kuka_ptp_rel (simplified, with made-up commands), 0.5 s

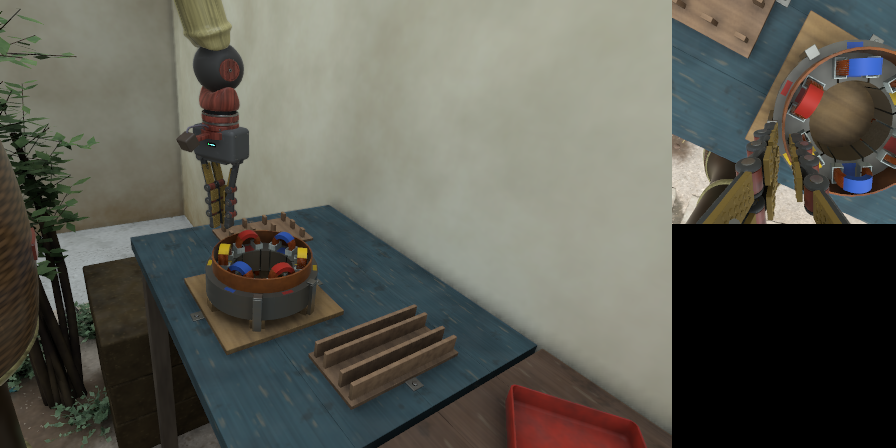R joints -4 19 47 95 -3 18 -24, 507 29 157, 1 -1 -100, 51 -86 2, 11. Torso joints 424. Base. Camera 245 -685 509, 55 72 -42, 82 -56 10

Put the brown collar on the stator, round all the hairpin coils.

PTP_REL {A1 -0.06, A2 -12.73, A3 -0.44, A4 11.62, A5 0.19, A6 1.64, A7 -0.13}
GRIP(45.0)
